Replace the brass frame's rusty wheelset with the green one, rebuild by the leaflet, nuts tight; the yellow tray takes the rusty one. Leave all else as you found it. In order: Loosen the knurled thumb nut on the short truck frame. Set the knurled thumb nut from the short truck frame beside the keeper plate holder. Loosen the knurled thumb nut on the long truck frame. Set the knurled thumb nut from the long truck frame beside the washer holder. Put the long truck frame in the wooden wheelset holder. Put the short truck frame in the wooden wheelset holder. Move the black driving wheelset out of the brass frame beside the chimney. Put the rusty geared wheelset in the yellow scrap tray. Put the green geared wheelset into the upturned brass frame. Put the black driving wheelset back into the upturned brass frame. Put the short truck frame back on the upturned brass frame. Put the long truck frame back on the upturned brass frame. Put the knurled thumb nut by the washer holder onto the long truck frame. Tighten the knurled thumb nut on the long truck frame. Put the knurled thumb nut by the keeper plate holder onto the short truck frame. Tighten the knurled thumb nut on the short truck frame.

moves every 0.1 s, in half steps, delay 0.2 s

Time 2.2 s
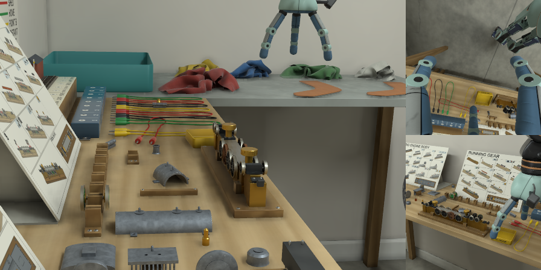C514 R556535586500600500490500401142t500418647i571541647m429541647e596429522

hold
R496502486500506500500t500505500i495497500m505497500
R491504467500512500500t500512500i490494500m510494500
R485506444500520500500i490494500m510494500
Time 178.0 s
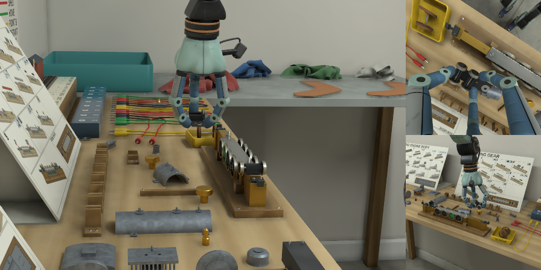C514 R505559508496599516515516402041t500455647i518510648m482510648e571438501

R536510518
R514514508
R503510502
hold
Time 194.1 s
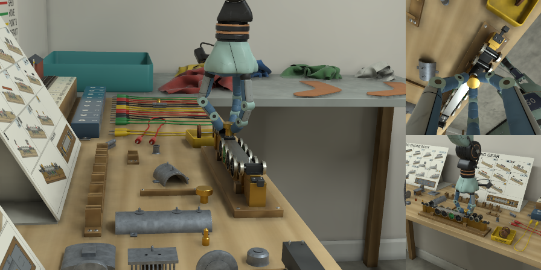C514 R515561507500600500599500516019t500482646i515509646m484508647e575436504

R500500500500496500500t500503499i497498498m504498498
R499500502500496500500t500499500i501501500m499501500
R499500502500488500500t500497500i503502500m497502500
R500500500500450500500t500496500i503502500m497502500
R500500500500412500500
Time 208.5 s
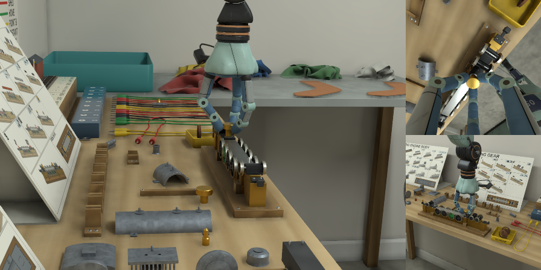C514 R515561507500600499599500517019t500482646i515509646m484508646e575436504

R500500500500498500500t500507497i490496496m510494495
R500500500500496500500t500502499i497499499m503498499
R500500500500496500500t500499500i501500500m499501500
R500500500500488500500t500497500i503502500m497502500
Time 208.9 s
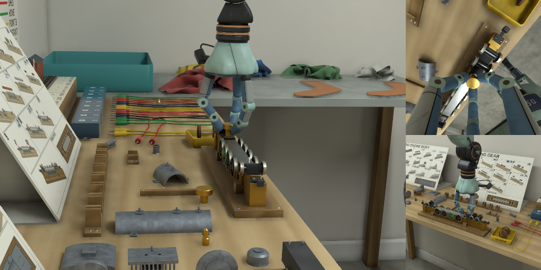C514 R515561507500600499598500518020t500482646i515509646m484509646e575436504

R498500499500450500500t500497500i503502500m497502500
R498500499500412500500
R500500500500394500500i502501500
R502500501500392500500t500499500i502501500m499501500
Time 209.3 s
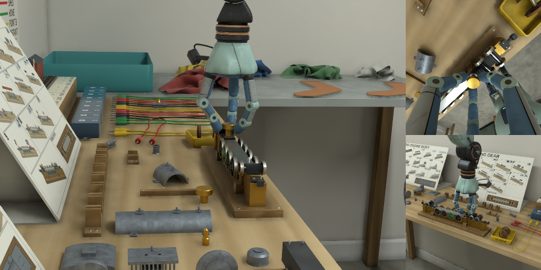C514 R515561507500600499585500552026t500478646i518511646m481510647e575436504

R500500500500390500500
R500500500500390500500t500499500
R500500500499392502500i501500500
R500498500499392502500
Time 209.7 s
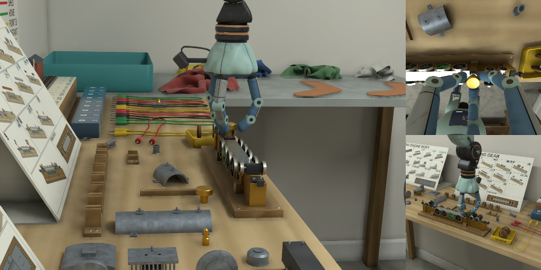C514 R515561507501600500519500598029t500478646i519512646m480511647e575436504

R500498500500392500500
R500500500500392500500
R500500500500390500500
R500500500500388500500
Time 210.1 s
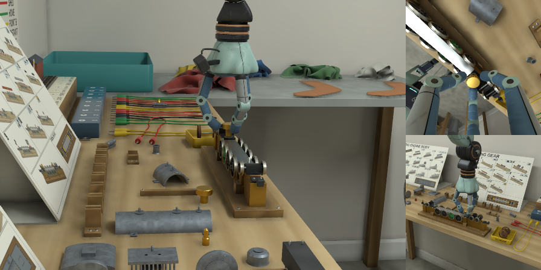C514 R515561507500600500442501581030t500477646i520511646m480511647e575436504

R500500500500388500500
R500500500500390500500
R500500500500390500500
R500500500500390500500
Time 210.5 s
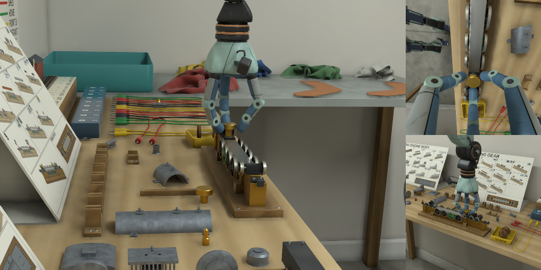C514 R515561507500600500401500511030t500477646i520511646m480511647e575436504

R500500500500390500500
R500500500500392500500
R500500500500390500500
R500500500500392500500
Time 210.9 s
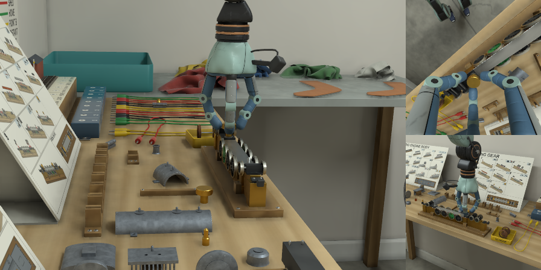C514 R515561507500600500425500434030t500477646i520511646m480511647e575436504

R500500500500392500500
R500500500500390500500
R500500500500390500500
R500500500500392500500
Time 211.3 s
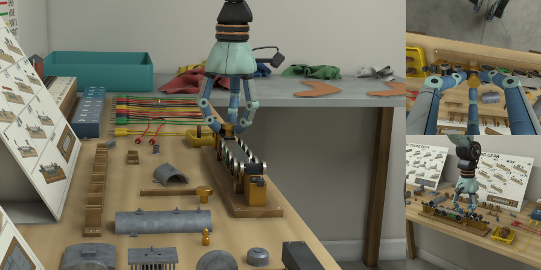C514 R515561507500600500499500400030t500477646i520511646m480511647e575436504

R500502500500392500500
R500502500500392500500
R500500500499390502500
R500500500499398502500
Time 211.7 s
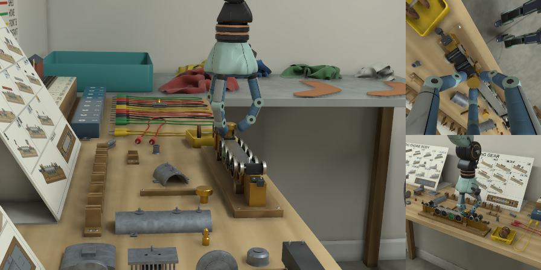C514 R515561507500600500573500431030t500477646i520511646m480511647e575436504

R500500500500436500500
hold
hold
R500500500500500500500
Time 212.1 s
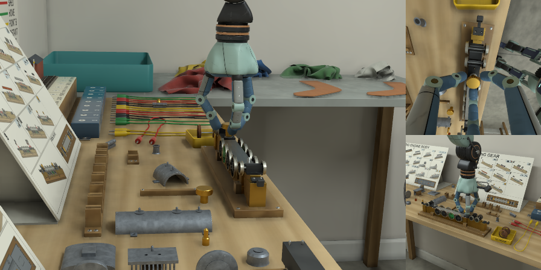C514 R515561507500600500596500474030t500477646i520511646m480511647e575436504

hold
Rt500504500i496498500m505498500
hold
R500500500500502500500i496498500m505498500
R500500500500504500500t500504501i496498500m505497500
R500500500500512500500t500504500i496497500m500500499
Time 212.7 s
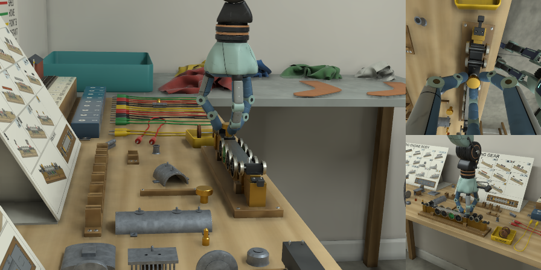C514 R515561507500600500596500473023t500481646i517510647m483510647e575436504

R500500500500550500500t500500499i499499500m503498499
R500502500502588501500t500504498i493496497m508495496
R500502500502606501500t500507496i488495494m512492494
R500500500500608500500t500510495i485493492m515490492
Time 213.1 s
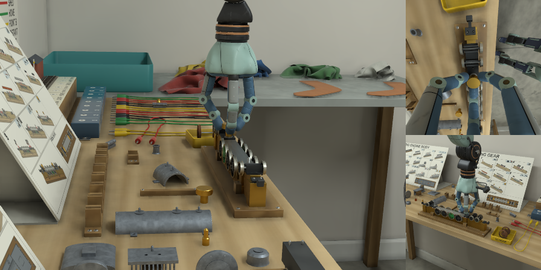C514 R515561507500600500580500440021t500481646i516508647m484510647e575436504

R500500500500610500500
R500500500500612500500i486494493
R500500500500610500500t500509496m513491492
R500500500500610500500i486495493
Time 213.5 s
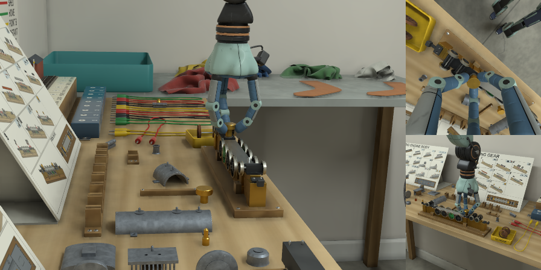C514 R515561507500600501510501401019t500482646i516508646m485509647e575436504

R500500500500610500500
R500500500500610500500
R499500502500608500500
R499500502500612500500
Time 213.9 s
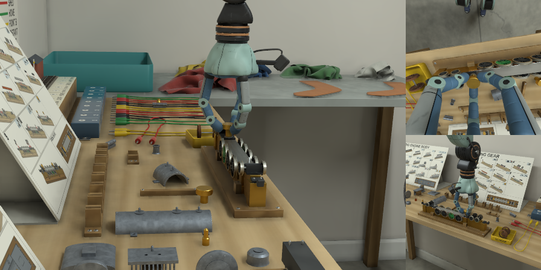C514 R515561507500600501434501425019t500482646i516508646m485509646e575436504

R500500500500608500500
R500500500500610500500
R499500502500608500500
R499500502500610500500
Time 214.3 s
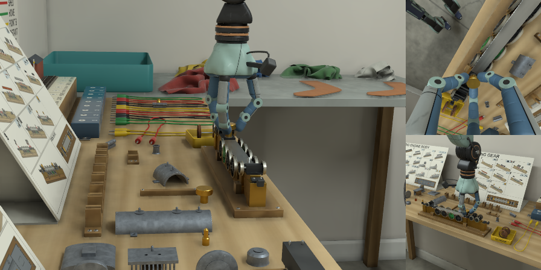C514 R515562507501600500400501498019t500482646i516508646m485509646e575436504

R500500500500608500500i485495493m512491494
R500500500500608500500
R500500500500610500500
R500500500500612500500
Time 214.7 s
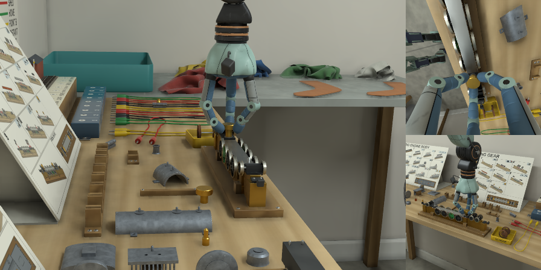C514 R515562507501600500431501573019t500482646i515508646m484509647e575436504

R502500501500610500500
R502500501500610500500
R500500500500610500500
R500500500500610500500
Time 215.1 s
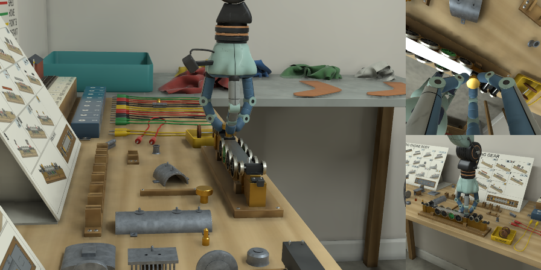C514 R515562507500600499508501600019t500482646i515509646m484509647e575436504

R500500500500610500500
R500500500502610501500
R500500500502610501500m514491493
R500500500500600500500
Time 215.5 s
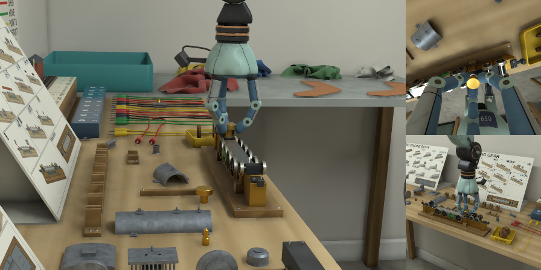C514 R515562507500600500580500561019t500482646i515509646m484509647e575436504

R500500500500562500500
R500500500500524500500
Rt500508497i489496494m512493494
Rt500506497i491497495m510494495
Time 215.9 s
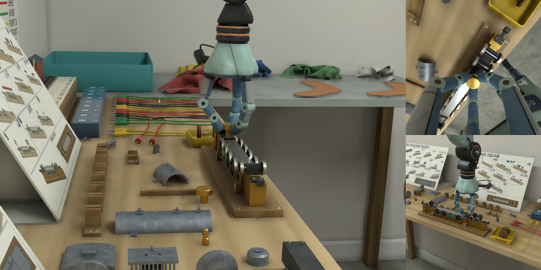C514 R515562507500600500599500516019t500482646i515509646m484508647e575436504

Rt500505498i493498496m508495496
Rt500502499i497499499m503498499
R500500500500498500500t500499500i501500500m499500500
R500500500500496500500t500497500i502501500m497501500
R500500500500488500500t500496500i503502500m497502500
R500500500500450500500
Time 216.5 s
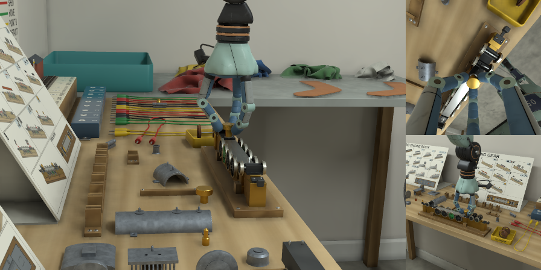C514 R515562507500600500598500518023t500480646i517509646m482509647e575436504

R500500500500412500500t500499500i503502500m497502500
R500500500500394500500t500499500m498501499
R500498500500390500500
R500498500500388500500m500501500
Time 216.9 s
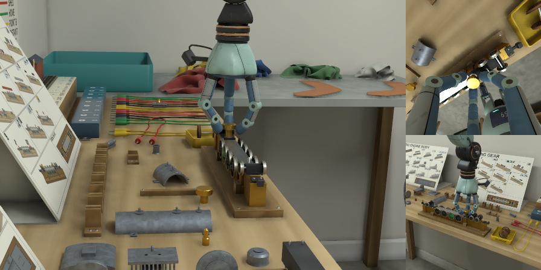C514 R515562507500600500574500567029t500478646i519511646m480511647e575436504

R500500500500388500500
R500500500500392500500
R500498500500392500500
R500498500498392499500t500499501
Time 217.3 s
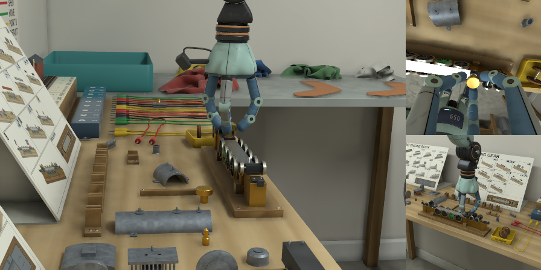C514 R515561507500600500499500600030t500477646i520512646m479512647e575436504

R500500500498388499500
R500500500500390500500
R500500500500390500500
R500500500500390500500
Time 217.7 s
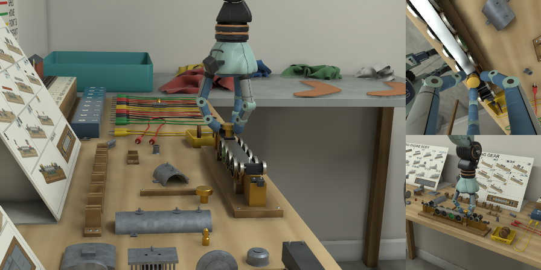C514 R515561507501600500426501567031t500476647i520512646m479512647e575436504

R500500500500390500500
R500500500500392500500
R500500500500388500500
R500500500500390500500
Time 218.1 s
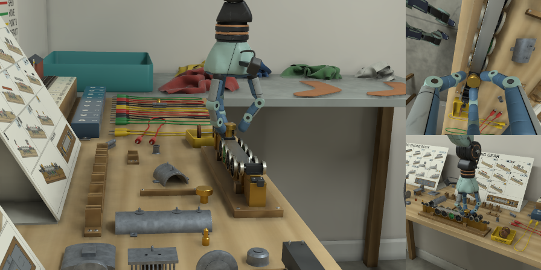C514 R515561507501600500401501490031t500476647i520512646m479512647e575436504

R500500500500390500500
R500500500500390500500
R500500500500388500500
R500500500500388500500
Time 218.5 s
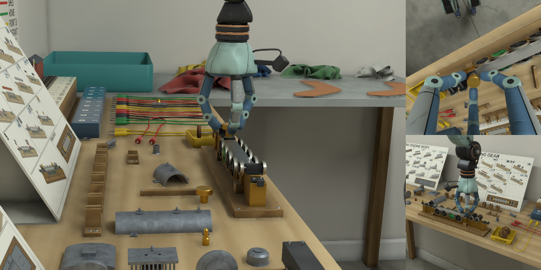C514 R515561507500600501440501420031t500476647i520512646m479512647e575436504

R500500500500390500500
R500500500500392500500
R500500500500390500500
R500502500500388500500
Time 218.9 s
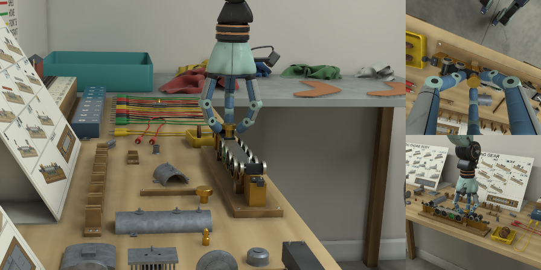C514 R515561507500600500519500402031t500476647i520512646m479512647e575436504

R500502500500392500500
R500500500500390500500
R500500500500396500500
R500500500500438500500
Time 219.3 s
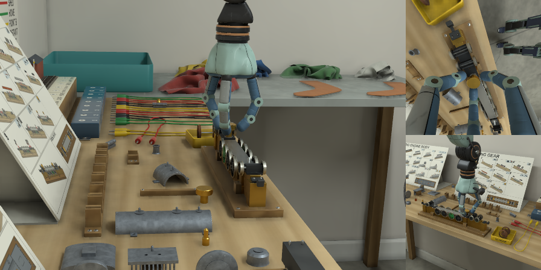C514 R515561507500600500586500449031t500476647i520512646m479512647e575436504

R500500500500478500500
hold
hold
Rt500506500i496498501m505497500
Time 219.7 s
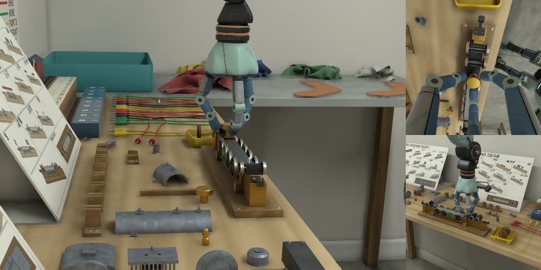C514 R515561507500600500597500474031t500476647i520512646m479512647e575436504

R500500500500502500500
R500500500500504500500t500506500i496498500
R500500500500512500500t500506500i495497500m505497500
R500500500500548500500t500501499i495497499m501499499
R500502500500586500500t500503499i498499499m502498499
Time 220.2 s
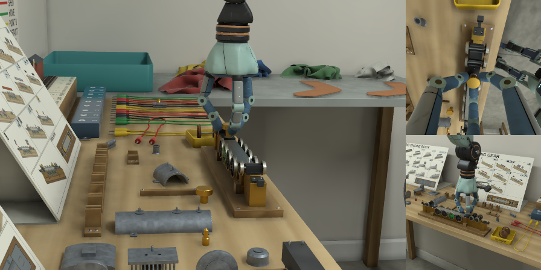C514 R515561507500600500595500470022t500482647i517510647m483510647e575436504

R500502500500604500500t500506497i494497496m506495496
R500500500500608500500t500509496i490495495m510493495
R500500500500608500500t500510496i488494494m512492494
R500500500500606500500
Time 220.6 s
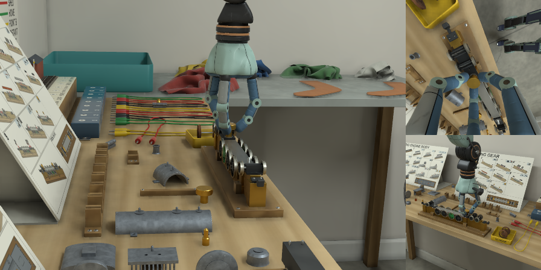C514 R515561507500600500551500414020t500483647i516509647m484510647e575436504

R498500499501608498500
R498500499501608498500m510492494
R500500500500608500500
R500500500500608500500
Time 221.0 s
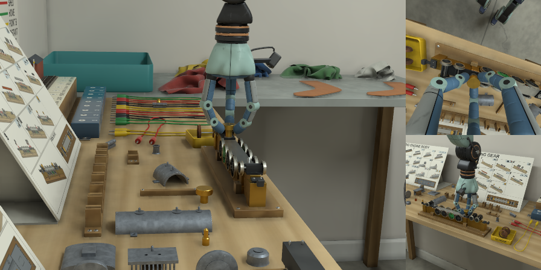C514 R515562507501600501474501404019t500483647i516508647m485510646e575436504

R500500500500608500500
R498500499500610500500
R500500500500608500500
R499500502500606500500
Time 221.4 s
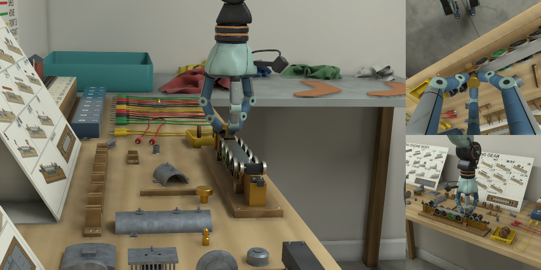C514 R515562507501600500411501454019t500483647i516508646m485510646e574436504

R499500502500608500500
R500498500500606500500t500510495i487496494m509492495
R500498500502606501500
R499500502502608501500
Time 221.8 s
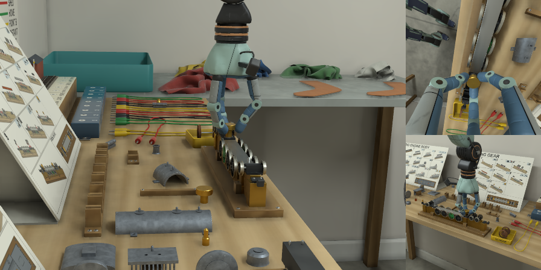C514 R515562507501600499405501532019t500483647i516508647m485510646e574436504

R499500502500606500500
R499498502500608500500
R499498502500610500500
R500498500500608500500i487497494m508490495
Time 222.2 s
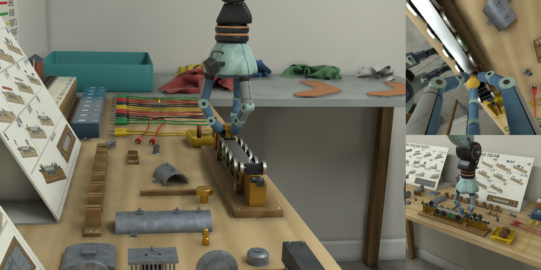C514 R515562507501600500458501591019t500482647i516508646m485510646e575436504

R499498502500608500500
R497498501502602501500i486499494m507489495
R500500500502564501500i486501495m507486495
R500500500500524500500m506484494
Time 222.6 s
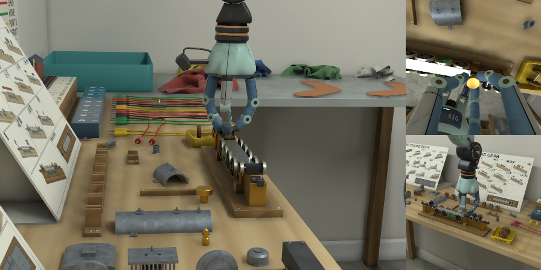C514 R515561507500600500535500594019t500482647i515506646m487513646e575436504

hold
Ri487502495
Rt500513494i484500493m509483492
R500500500500506500500t500519490i476496488m517478486
R500500500500516500500t500523488i472493484m521476482
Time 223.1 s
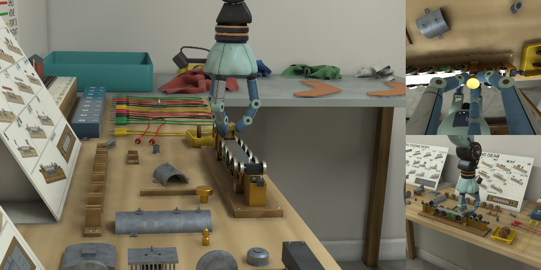C514 R515561507500600499544500590019t500482647i515507646m486512647e575436504

R500500500500542500500
R502500501500564500500m521475482
R502498501500546500500m521475481
hold
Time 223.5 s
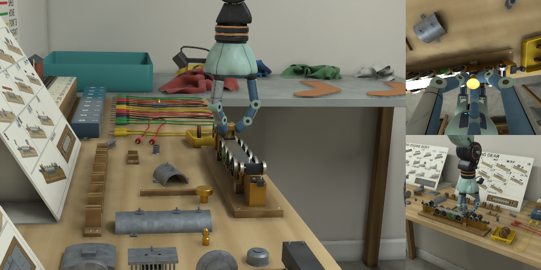C514 R515562507500600499563500578018t500483646i515507646m486511647e575436504

R501500498500504500500
Ri472495484m520474481
hold
Rt500517491i481492489m518481486
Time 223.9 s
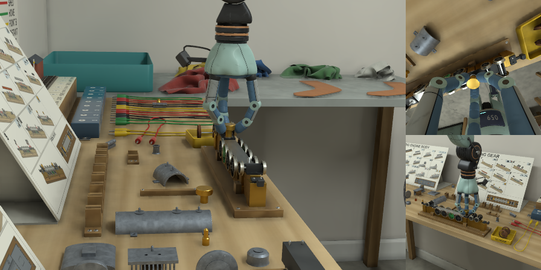C514 R515562507500600499573500569018t500483647i515507646m486511646e575436504

Rt500506498i492499497m506493497
Rt500499500i501501500m499500500
Rt500497500i502502500m497501500
R500500500t500495500i503503500m495502500
hold
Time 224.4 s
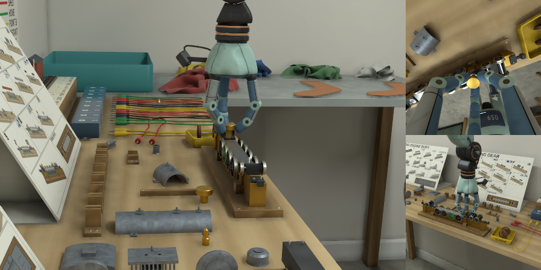C514 R515561507500600499573500568022t500481647i517507646m485513647e575436504

Rm497501500
Ri501502500m498499500
hold
Rm499498500
Ri501501501
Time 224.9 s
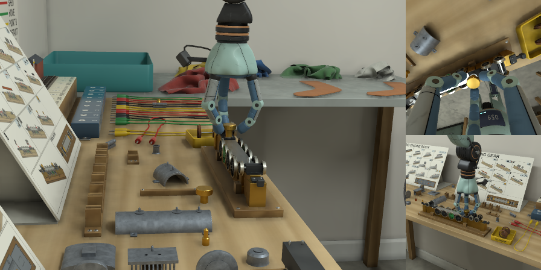C514 R515561507500600499573500568029t500477647i520510646m480512647e575436504

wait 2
R500482500t500496500i503502500m497501500
R500466500500498500500
R499456493502484501500
R497456485500468500500
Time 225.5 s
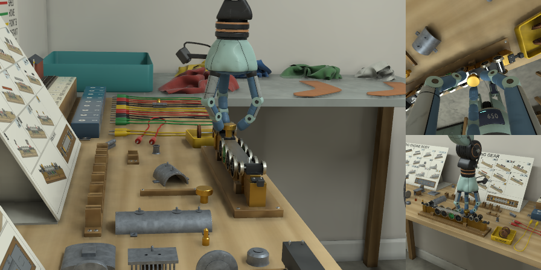C514 R515558507500600499573500569034t500474647i522512647m478513647e577434504

R494470474500446500500i500501500
R492490466500428500500
R492500461500420500500
R490502460500414500500
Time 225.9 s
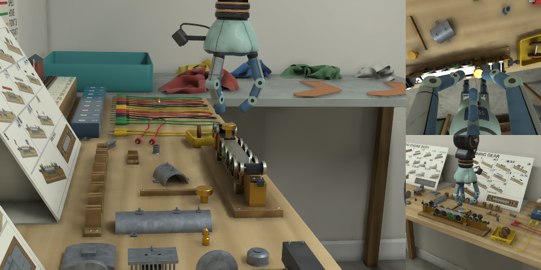C514 R514551501500600500542500591037t500473647i523513647m477513647e580433502

R490500460500414500500
R492500461498416499500
R492500461498416499500
R490500460500416500500
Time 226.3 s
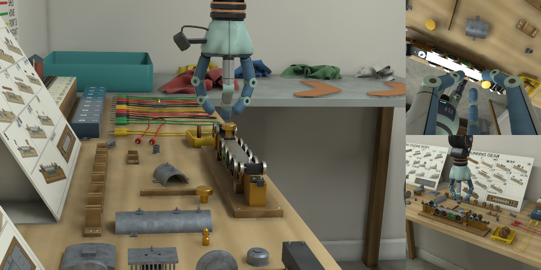C514 R512551493500600500479500598037t500473647i523513647m477513647e579434499

R492500461500418500500
R492502461498416499500
R492502461498416499500
R490500460500416500500
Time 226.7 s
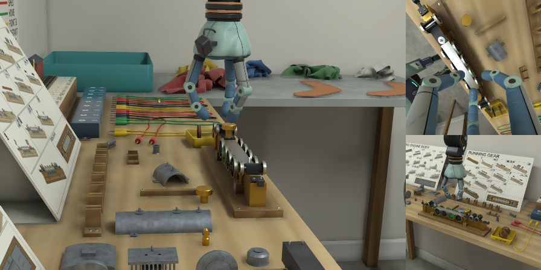C514 R510552484501600500424501565037t500473647i523513647m477513647e576435497

R492500461500416500500
R492500461500416500500
R492500461497416501500
R490500460498416499500
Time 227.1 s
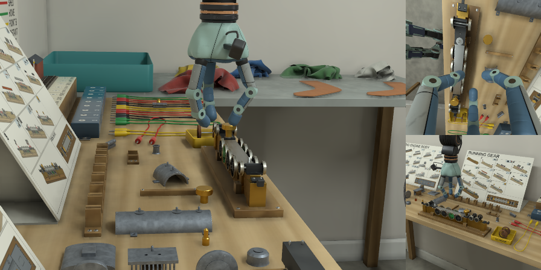C514 R508552475501600501400501507037t500473647i523513647m477513647e574436493

R490500460500416500500
R492500461500416500500
R492500461500414500500
R492504461500416500500
